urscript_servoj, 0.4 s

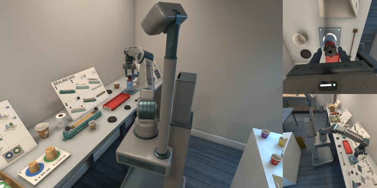R joints 73 47 32 58 -23 81 -133, 396 -541 162, -1 2 -100, -100 5 1, 56. Torso joints 423. Base. Camera -177 815 694, 28 -85 -44, -95 -32 1
servoj([1.2822, 0.8188, 0.5643, 1.0195, -0.4033, 1.4195, -2.3225])
rq_move(126)
set_torso([0.423])
set_base([0.000, 0.000, 0.0000])

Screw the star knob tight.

servoj([1.2874, 0.8198, 0.5784, 1.0232, -0.4182, 1.4193, -2.4122])
rq_move(219)
set_base([0.000, 0.000, 0.0001])
